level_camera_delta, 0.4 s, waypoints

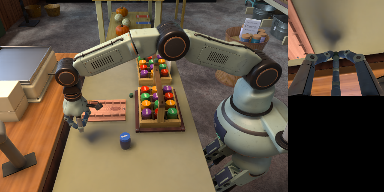R -245 644 610, -1 100 -1, -61 -1 -79, 15, tips 0 -16 146, 13 8 146, -14 8 146. Base. Camera 715, 1 63 78, 100 -1 0

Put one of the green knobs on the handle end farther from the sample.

R549393510500500499485t500511495i485492491m516492491 B500500500
